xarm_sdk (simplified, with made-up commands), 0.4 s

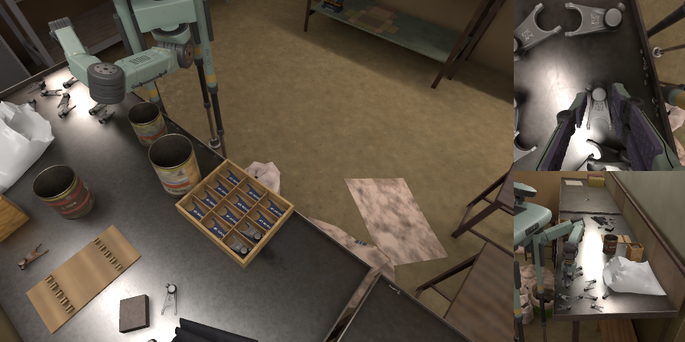R 97 -350 35, -14 -2 -99, -13 99 0, 33. Base. Camera 1289 -87 840, -53 20 -82, 37 93 -1
arm.set_servo_cartesian([97.1, -349.8, 35.0, -179.7, -8.4, -172.4])
arm.set_gripper_position(232)
base.move(0.0, 0.0, 0.0)

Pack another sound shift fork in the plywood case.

arm.set_servo_cartesian([97.1, -349.9, 35.3, -179.7, -8.4, -172.4])
arm.set_gripper_position(61)
